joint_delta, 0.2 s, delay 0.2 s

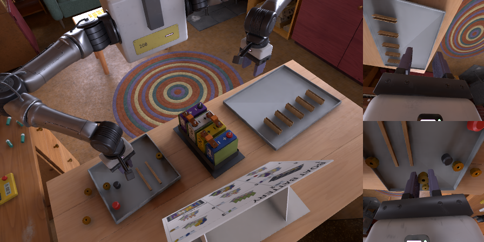R joints 102 61 -115 108 -89 74 -150, 487 -344 68, 1 0 -100, 27 -96 0, 22. L joints 112 48 -103 116 -76 87 -19, 457 206 208, 0 0 -100, -100 -9 0, 47. Torso joints 478. Base. Camera 954 -295 799, -57 23 -79, 48 87 -10

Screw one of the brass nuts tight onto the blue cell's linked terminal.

R509390545461546535505478 B500500500
